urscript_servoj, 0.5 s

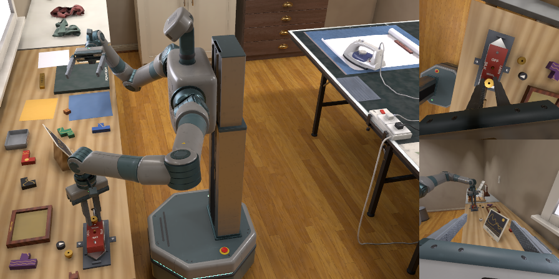R joints 32 42 8 126 -69 79 -12, 489 -197 1082, 23 95 -23, 96 -26 -11, 128. L joints -36 103 32 117 -83 81 150, 460 495 874, 0 0 -100, 90 45 0, 24. Torso joints 592. Base. Camera 281 1664 2016, -15 -80 -58, -98 18 1
servoj([0.5669, 0.7293, 0.1328, 2.2030, -1.2046, 1.3749, -0.2128]) # right
rq_move(0) # right
servoj([-0.6365, 1.8004, 0.5630, 2.0372, -1.4450, 1.4064, 2.6188]) # left
rq_move(207) # left
set_torso([0.592])
set_base([0.000, 0.000, 0.0000])

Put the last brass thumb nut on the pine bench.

servoj([-0.6226, 1.8059, 0.5479, 2.0359, -1.4400, 1.4035, 2.8917]) # left
rq_move(226) # left
set_base([0.000, 0.000, -0.0001])
